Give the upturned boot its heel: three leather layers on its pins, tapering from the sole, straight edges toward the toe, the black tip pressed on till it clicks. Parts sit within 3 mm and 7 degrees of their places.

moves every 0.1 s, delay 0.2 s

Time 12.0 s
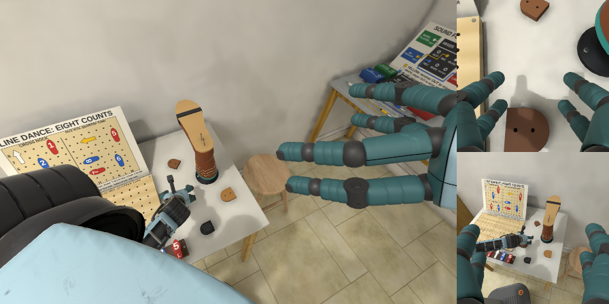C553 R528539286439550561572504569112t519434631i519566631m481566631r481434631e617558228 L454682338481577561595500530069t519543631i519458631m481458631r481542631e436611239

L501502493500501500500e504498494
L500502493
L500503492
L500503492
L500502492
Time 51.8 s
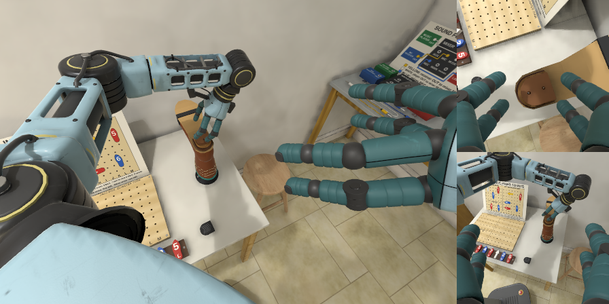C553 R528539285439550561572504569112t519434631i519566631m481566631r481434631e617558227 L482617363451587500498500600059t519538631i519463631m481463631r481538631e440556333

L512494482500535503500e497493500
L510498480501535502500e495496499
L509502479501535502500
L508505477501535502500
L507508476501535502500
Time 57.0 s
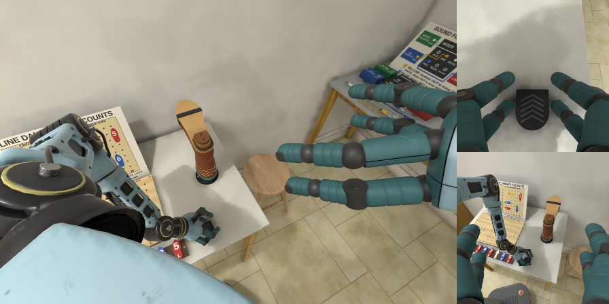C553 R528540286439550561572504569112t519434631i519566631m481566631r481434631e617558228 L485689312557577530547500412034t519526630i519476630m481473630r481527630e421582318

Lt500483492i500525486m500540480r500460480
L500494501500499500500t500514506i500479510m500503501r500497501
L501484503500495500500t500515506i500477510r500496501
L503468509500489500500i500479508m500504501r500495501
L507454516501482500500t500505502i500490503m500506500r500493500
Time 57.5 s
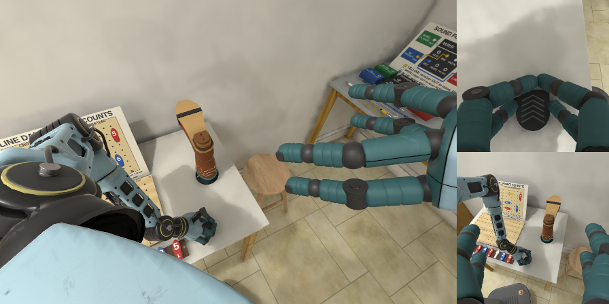C553 R528540286439551561572504569112t519434631i519566631m481566631r481434631e617558228 L485688312556577531548500412015t519518630i519487628m481473631r481527631e420581317

L510445523501475500500m500507500
L512441527501471500500t500499500m500508499r500492499
L512439529500468500500m500509499
L511439530500467500500m500510498r500491498
L510439530500466500500r500490498
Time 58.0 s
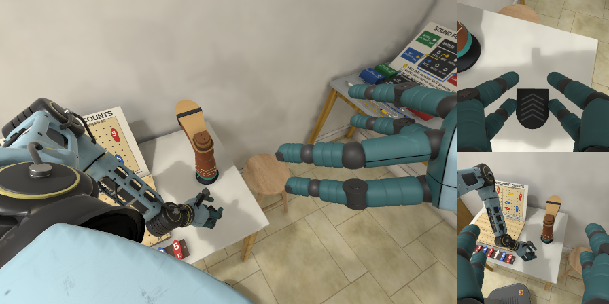C553 R528540286439550561572504569112t519434631i519566631m481566631r481434631e617558228 L489666322542577548575500434029t519523631i519477631m481473633r481526633e414571318

L509439530501466500500m500511497r500489497e510488512
L507439531501465500500r500488497
L505439531501464500500m500512496r500488496
L502441531500464501500m500513496r500487496
L499443531500464501500r500487496
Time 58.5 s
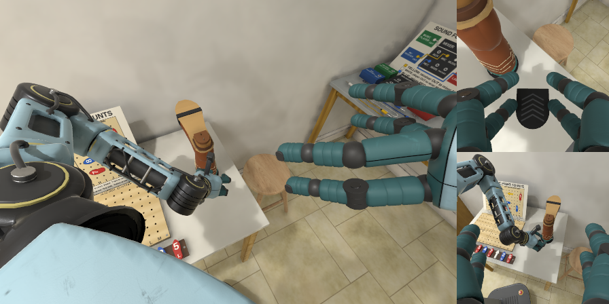C553 R528539286439551561572504569112t519434631i519566631m481566631r481434631e617558228 L491641336515577562597499477029t519522631i519477631m481474632r481526632e417566322

L494448533501464501500m500514496r500486496
L489454535501464501500
L486465534501467501500m500515495r500485495
L485478531500472500500m500516495r500484495
L488489524501480500500
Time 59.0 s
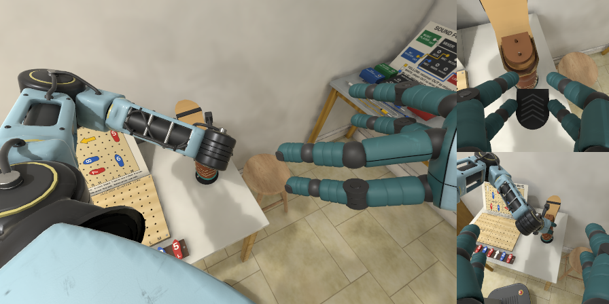C553 R528539286439550561572504569112t519434631i519566631m481566631r481434631e617558228 L487621350483577561596500527029t519522631i519477631m481474632r481526632e423561326

L492496514m500517495r500483495
Lm500518495
Lr500482495
Lm500519494r500482494
Lr500481494
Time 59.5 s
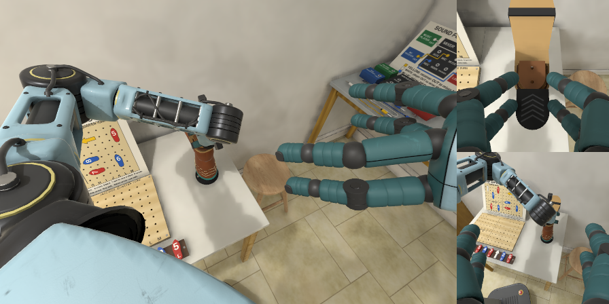C553 R528539285439551561572504569112t519434631i519566631m481566631r481434631e617558228 L484618356472577558590500543029t519522631i519477631m481474632r481526631e424561327

L499500500m500520494
L496501508m500521494r500480494
L491503517500499500500m500521493
L487505524m500522493r500479493
L486506526r500478493
L487507523m500523493
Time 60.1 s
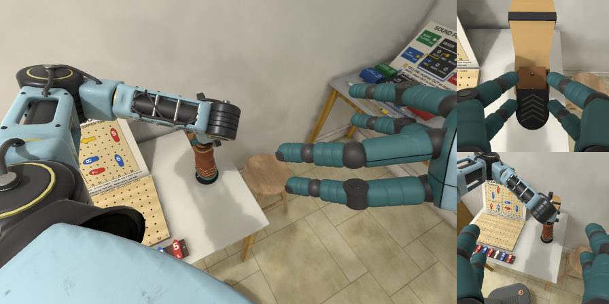C553 R528539285439550561572504569112t519434631i519566631m481566631r481434631e617558228 L482619361472577557590500544029t519522631i519477631m481474631r481526631e423560326

L489506518500500500500m500524492r500477493
L493504510
Lm500525492r500476492
hold
L500499499m500526491r500475492
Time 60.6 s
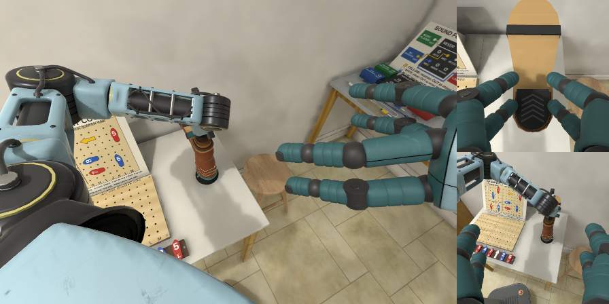C553 R528539285439551561572504569112t519434631i519566631m481566631r481434631e617558228 L478622368471577557590500544029t519522631i519477631m481474632r481526632e421560325

hold
Lr500474491
Lm500527490r500473491
hold
L501499498m500528490r500472490
hold
Lm500529489r500471489
hold
Lm500530489r500470489
hold
Lm500530488r500469488
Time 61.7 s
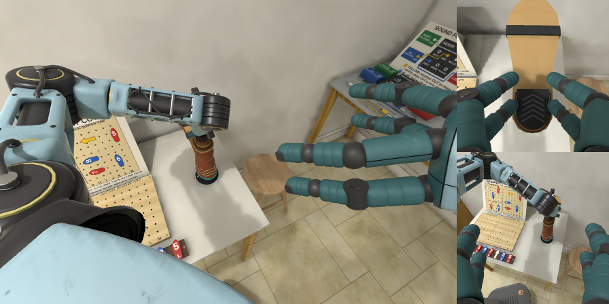C553 R528539285439551561572504569112t519434631i519566631m481566631r481434631e617558228 L478622368471577557590500544029t519522631i519477631m481475632r481526632e421560325

Lm500531488
L499500499
L499501499m500532487r500468487
L499503499
L500503499r500467487
L500503499m500533486r500467486
L500503499r500466486
L500503499m500534486
L500503498m500534485r500465485
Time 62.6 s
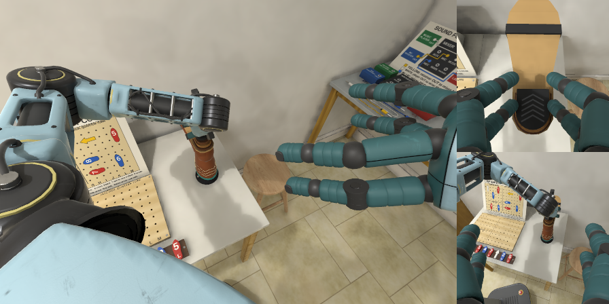C553 R528539285439551561572504569112t519434631i519566631m481566631r481434631e617558228 L478623369471577557590500544029t519522631i519477631m481475632r481525632e421560325

L500503498
L500503498m500535485r500465484
L500503499m500535484r500464484
L500503499m500536484
L500499499r500464483
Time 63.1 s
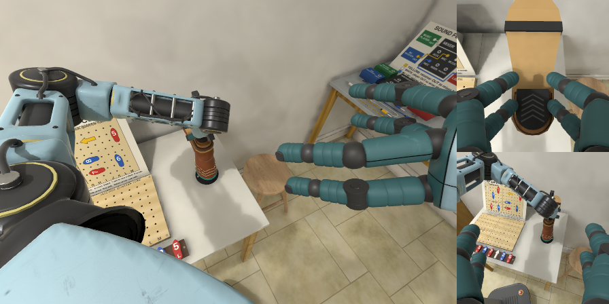C553 R528539285439551561572504569112t519434631i519566631m481566631r481434631e617558228 L478625369471577557590500544029t519522631i519477631m481475632r481525632e421561325

Lm500537483r500463483
hold
Lr500462482
Lm500538482
hold
